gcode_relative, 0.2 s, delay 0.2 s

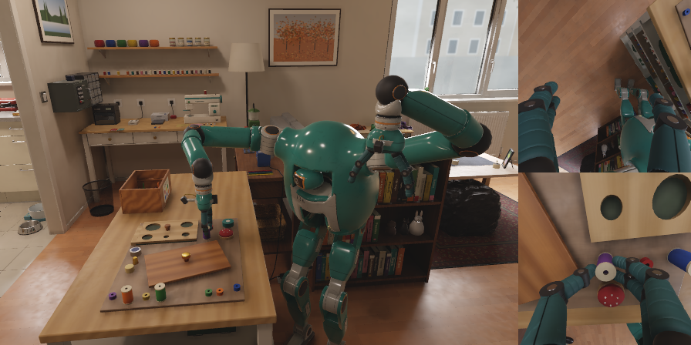R 482 -252 48, 1 1 -100, -79 -62 -1, 20, tips 0 -19 146, 12 19 147, -12 17 147. L 425 325 335, 0 0 -100, 0 -100 0, 126, tips 0 75 145, 12 -74 147, -12 -74 147. Base. Camera 1264 530 662, -77 -54 -34, -57 82 -1

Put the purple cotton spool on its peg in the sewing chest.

T1 G91 G1 X-0.9 Y-2.2 Z12.7 A0.0 B0.0 C0.0 S4.7
T1 M100 (index) 0.0 -1.1 -0.2
